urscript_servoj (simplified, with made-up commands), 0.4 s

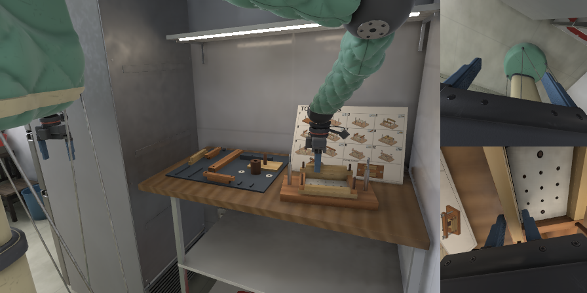R joints 30 75 -62 87 77 -59 104, 599 -704 880, 0 1 -100, -100 3 0, 30. L joints 24 61 -70 139 41 -86 74, 366 228 965, 0 0 -100, 0 -100 0, 110. Torso joints 945. Base. Camera -425 -631 1265, 92 27 -28, 26 -96 -5
right: servoj([0.5200, 1.3091, -1.0746, 1.5197, 1.3445, -1.0274, 1.8101])
right: rq_move(185)
left: servoj([0.4245, 1.0706, -1.2239, 2.4324, 0.7186, -1.5023, 1.2937])
left: rq_move(0)
set_torso([0.945])
set_base([0.000, 0.000, 0.0000])

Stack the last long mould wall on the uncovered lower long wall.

right: servoj([0.5375, 1.3450, -1.0560, 1.5840, 1.3470, -1.0674, 1.8232])
left: servoj([0.4237, 1.0728, -1.2238, 2.4336, 0.7181, -1.5002, 1.2936])
